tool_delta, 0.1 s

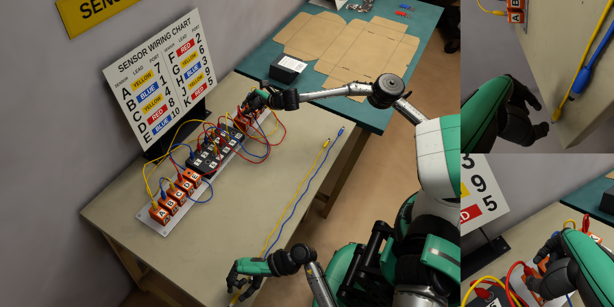R 66 853 905, -68 73 -5, -2 4 100, 11, tips 15 28 124, 15 65 125, 6 44 71, -10 40 66, -22 39 59. L 32 911 253, -41 68 -60, 83 0 -56, 10, tips 15 -29 124, 15 -65 125, 6 -43 74, -10 -40 66, -22 -39 60. Base. Camera 1805, 1 78 63, 100 -2 0

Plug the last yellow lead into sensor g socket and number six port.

R509499456500500500499t500499501i500500500m500500502r500500501l500501499 L500500500500500500501t500500500i500500500m500501500r500500500l500500500 B500500500
